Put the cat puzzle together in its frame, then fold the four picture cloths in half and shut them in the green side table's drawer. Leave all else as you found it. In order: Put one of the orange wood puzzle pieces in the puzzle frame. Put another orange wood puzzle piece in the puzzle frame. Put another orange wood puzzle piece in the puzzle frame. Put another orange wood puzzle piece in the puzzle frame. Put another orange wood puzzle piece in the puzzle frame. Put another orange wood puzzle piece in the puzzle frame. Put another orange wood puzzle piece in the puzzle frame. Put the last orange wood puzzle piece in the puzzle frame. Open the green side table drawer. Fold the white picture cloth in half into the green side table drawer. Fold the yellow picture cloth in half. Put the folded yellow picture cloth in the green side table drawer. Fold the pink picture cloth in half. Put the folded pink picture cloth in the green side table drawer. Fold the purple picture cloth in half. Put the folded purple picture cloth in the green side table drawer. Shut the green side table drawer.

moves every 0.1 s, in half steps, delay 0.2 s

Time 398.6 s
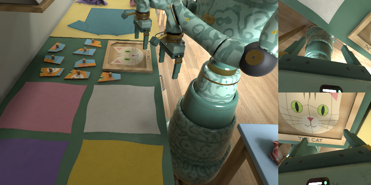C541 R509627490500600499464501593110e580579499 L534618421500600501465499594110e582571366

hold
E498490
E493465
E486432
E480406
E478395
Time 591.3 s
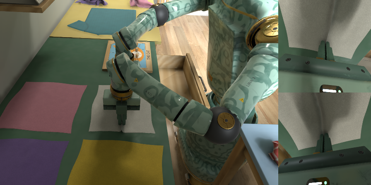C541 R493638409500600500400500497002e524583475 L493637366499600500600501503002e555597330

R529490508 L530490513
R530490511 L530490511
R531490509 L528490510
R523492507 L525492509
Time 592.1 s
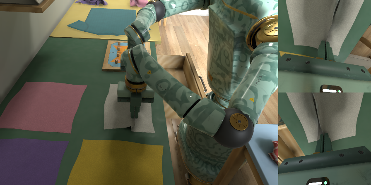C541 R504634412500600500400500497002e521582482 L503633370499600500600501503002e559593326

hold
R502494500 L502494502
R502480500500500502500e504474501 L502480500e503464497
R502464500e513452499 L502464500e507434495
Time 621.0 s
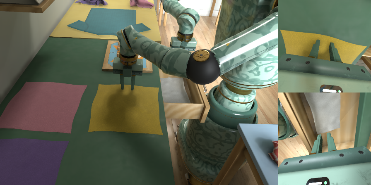C541 R557639465500600500400500497016e542581535 L495638415499600500600501496029e546576363

L503502533
L503504525
hold
hold
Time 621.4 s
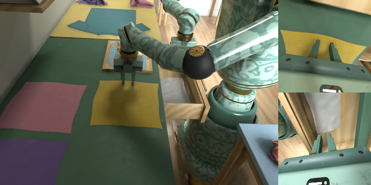C541 R557639465500600500400500497016e542581535 L495638421499600500600501496029e544576368

hold
R490496492500500500503 L502494502
R480492479500500500508 L502486498500500500505
R470486467 L500484484
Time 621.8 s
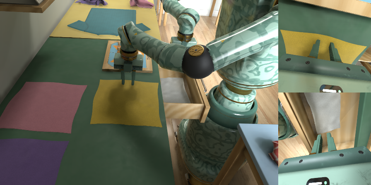C541 R555638463500600500400500497024e542580535 L495637422499600500600501496029e544576368

R464482459500500500505 L500484471500500500504
R460480456 L500486463
R458480456498500500505 L498490461500500500505
R458480456 L498492461
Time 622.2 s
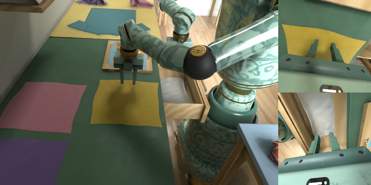C541 R548635456500600500400500497029e537577527 L495634416499600500600501496038e545574363

R458482456500500502505e486494460 L500492461500500500503
R458482456 L501494459
R458482458500500500504 L499496459
R455488461 L500496461
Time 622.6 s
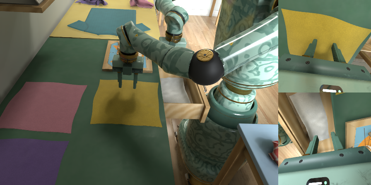C541 R539631445500600500400500497039e534575518 L495633407499600500600501496046e547573356

R453494463498502502505 L500498461500498500504
R450498466498504502500 L501500459
R448500466500504500504 L501500459500500500503
R448500466 L500500461500500500500
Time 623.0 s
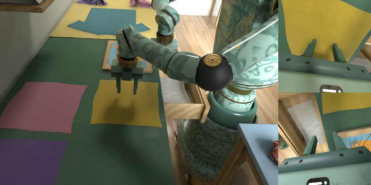C541 R527630436501600500400501499052e532573510 L495633397499600500600501496053e550573350

R448500466500502502504 L501500459
R448502468 L503500460
R446502468500504502504 L503500460500498500504
R448502466 L501500459
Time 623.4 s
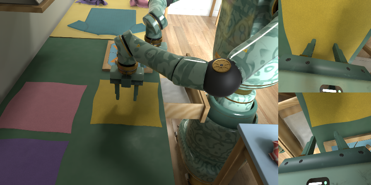C541 R516630429501600500400501500056e532572500 L495633390498600500600502496053e553573345

R448502466498502502500 L500500461
R447508470498502502500 L500500461
R446514474 L500500461500500500503
R458514478 L501500467
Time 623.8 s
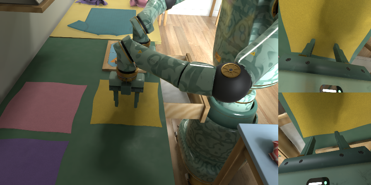C541 R505631422501600500400501502060e533571488 L495633381498600500600502497057e556572340

R470510485 L501498478
R485504495 L500498490
hold
hold
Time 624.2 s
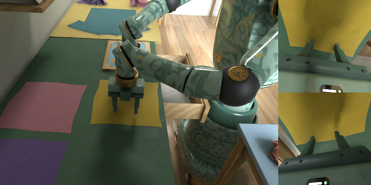C541 R498634418501600500400501502060e536570480 L495633375498600500600502497060e558572338

hold
R500504500 L502502500
R498508500 L502506500
R498514500 L500512500500498498500
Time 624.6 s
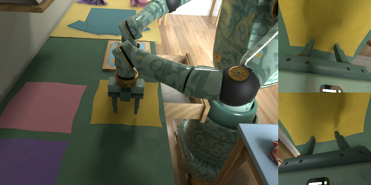C541 R497634418500600500400500502060e536570480 L495633375498600500600502497060e558572338

R500516500502500502500 L500516500
R500514500 L500514500
R500510500 L500508500
R500506500
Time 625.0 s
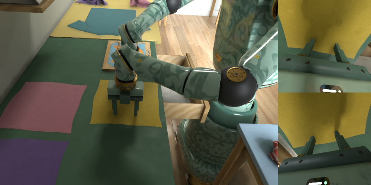C541 R497638418499600500400499502060e537572478 L495637375499600500600501498060e557573339

hold
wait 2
R500500500 L502500500
R500504500 L502504500
R502506500 L500506500
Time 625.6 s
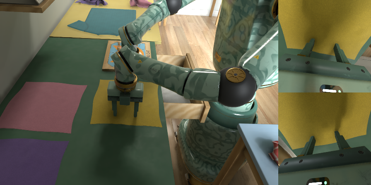C541 R497639418499600500400499502060e537572478 L495637375499600500600501498060e557574339

R502506500 L500506500
R502506502 L502508500
L502508500
R500508500 L502510500
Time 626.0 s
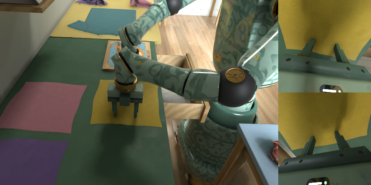C541 R497639418499600500400499502059e537572477 L494638375499600501600501498060e557574340

hold
L502508500
R500506500
hold
hold
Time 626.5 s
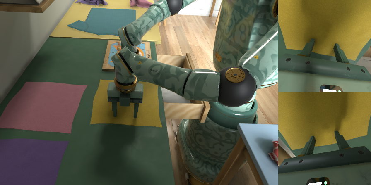C541 R497639418500600500400500502060e537572477 L494638375499600500600501498060e557574340

R502506500500500500500
L502506500
L502506500498500498500
R502506500500500500500
L502508500
hold
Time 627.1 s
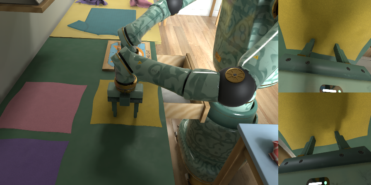C541 R497639418500600500400500502059e537572477 L494638375500600500600500499060e557574340

hold
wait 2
R502508500 L502508500500502500500
R502508500500500498500
hold
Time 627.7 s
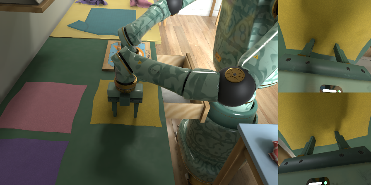C541 R497639418500600500400500502059e537572477 L494638375499600500600501498060e557574340

hold
R502506502 L502506500
hold
hold
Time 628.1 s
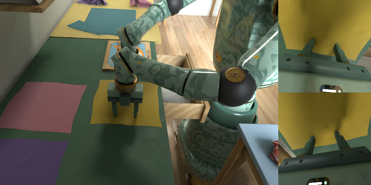C541 R497639418501600500400501502060e538572477 L494638375499600500600501498060e557574340

hold
hold
R502508500500500500500 L502508500
hold
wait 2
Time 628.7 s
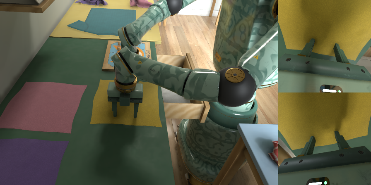C541 R497639418500600500400500502060e537572477 L494638375499600500600501498060e557574340

R500506500
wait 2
R502506502500500500493 L502508500500500500493
hold
R500508500
hold
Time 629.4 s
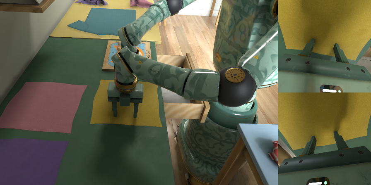C541 R497639418500600500400500502054e537572477 L495638375499600500600501498054e557574340

R500508500500500500493 L500508500500500500493
R500506502
hold
R500508500
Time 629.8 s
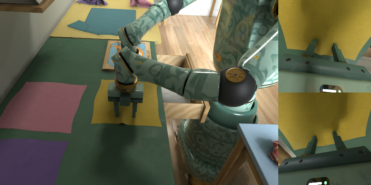C541 R497639418500600500400500502048e537572477 L495638375499600500600501498048e557574340

R500508500500500500493 L500508500498500500493
hold
L500508500500500500500
hold
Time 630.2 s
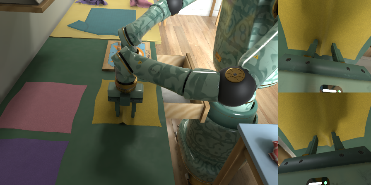C541 R497639418500600500400500502042e538572477 L495638375499600500600501498042e557574340

R500506502500500500493 L500508498500500500493
hold
R500508502
hold
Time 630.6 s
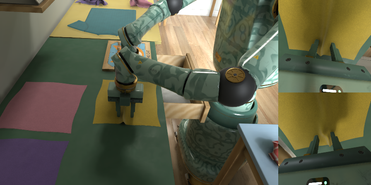C541 R497639418500600500400500502036e537572477 L495638375499600500600501498036e557574340

R500508502500500500493 L500508500498500500493
hold
L500508500500500500500
hold
R500506502502500500492 L500510498500500500493
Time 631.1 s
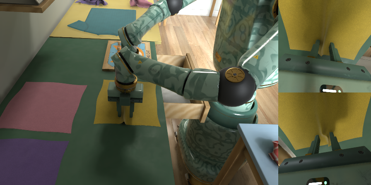C541 R497639418500600500400500502030e537572477 L495638375499600500600501498030e557574340

hold
R498508502 L500508498
hold
R500508502500500500494 L500508500498500500493
